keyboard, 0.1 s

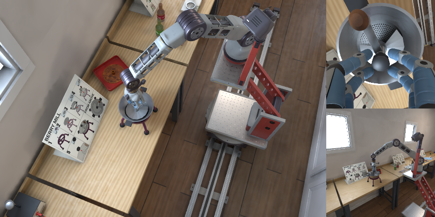R -191 1485 739, -1 100 0, 75 0 -66, 25, tips 18 -21 147, 18 20 147, -18 21 147, -18 -21 147. Base. Camera 1703, -2 91 42, 100 2 0

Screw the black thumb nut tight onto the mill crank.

> q10
